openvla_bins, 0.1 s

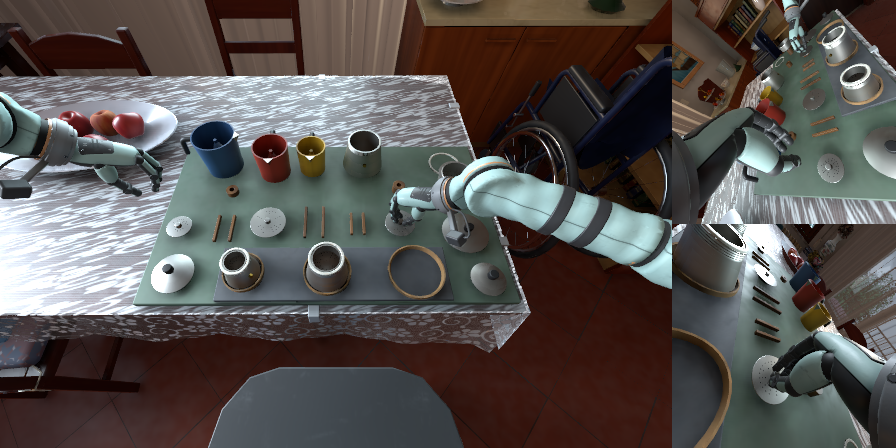R 138 -9 606, -5 50 87, -82 -51 25, 5, tips 13 30 105, 18 48 106, 3 46 105. L -337 -64 507, 0 53 85, -87 42 -26, 15, tips 13 -25 105, 18 -53 105, 3 -53 106. Head 0 49. Camera 1318, 0 -52 -85

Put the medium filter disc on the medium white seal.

126 122 117 128 124 122 0 128 128 128 128 128 128 128 128 128 128 128 128 128 128 128 49 128 128 128 128 128 128 128 128 128 128 128
